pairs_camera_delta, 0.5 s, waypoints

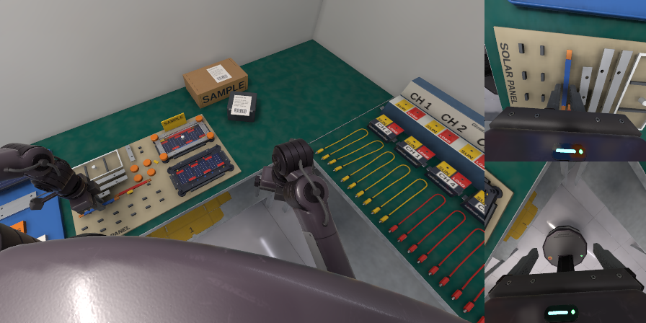R 103 101 616, 0 53 85, 98 18 -11, 110. L -481 145 718, 0 52 85, -52 -73 45, 17. Camera 720, 0 -52 -85

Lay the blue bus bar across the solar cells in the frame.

R: position x=+0 y=+0 z=+0 | L: position x=-1 y=+1 z=+1 rotation rx=+0.1 ry=+0.0 rz=+0.0 grip=-10
